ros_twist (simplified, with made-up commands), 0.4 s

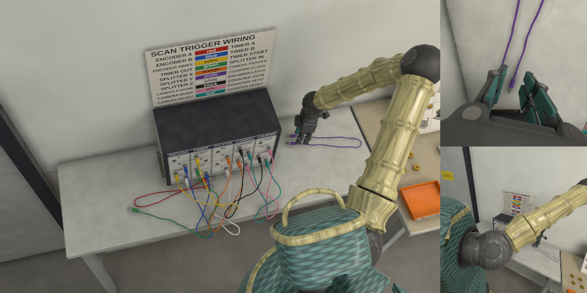R 519 -599 61, 0 1 -100, -75 66 0, 34. Base. Camera 11 340 1729, 36 -34 -87, -65 -76 3

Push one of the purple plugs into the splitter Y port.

twist: {linear: {x: 0.001, y: -0.003, z: -0.002}, angular: {x: 0.00, y: 0.00, z: 0.00}}
gripper: {position: 0.034}
cmd_vel: {linear: {x: 0.000, y: 0.000}, angular: {z: 0.000}}
